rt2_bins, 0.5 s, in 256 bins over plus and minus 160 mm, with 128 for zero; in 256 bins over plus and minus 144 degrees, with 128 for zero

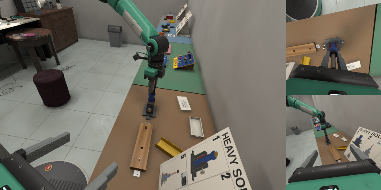R 484 -97 316, 40 87 -30, 91 -41 5, 110. L 585 366 155, -1 0 -100, 40 92 0, 26. Camera 591 -229 564, -7 79 -61, 99 13 5

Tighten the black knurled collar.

0 128 128 128 128 128 128 0 128 128 128 128 128 128 161
